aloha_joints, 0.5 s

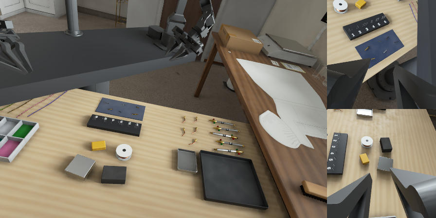R joints 27 -34 151 12 16 136, 320 -323 270, 63 39 -67, 74 -57 36, 22. L joints 30 10 109 49 57 95, 356 149 253, -13 -66 -74, -99 4 14, 28. Camera 820 -384 558, -49 61 -63, 65 73 21
[0.523, 0.168, 1.897, 0.862, 0.999, 1.653, 0.42, 0.478, -0.598, 2.635, 0.202, 0.277, 2.382, 0.34]

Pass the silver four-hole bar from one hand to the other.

[0.726, 0.380, 1.730, 0.752, 1.005, 1.633, 0.43, 0.527, -0.520, 2.587, 0.212, 0.297, 1.878, 0.34]
